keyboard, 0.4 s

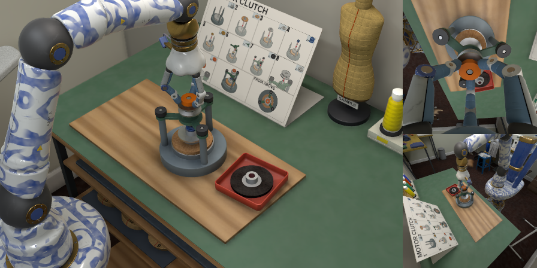R -78 878 1142, 0 100 0, 99 0 10, 33, tips 0 -25 146, 22 11 146, -20 14 146. Base. Camera 1872, -4 66 75, 100 5 0

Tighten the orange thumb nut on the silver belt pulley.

> e13 x15 index 0 1 1 middle 0 -1 0
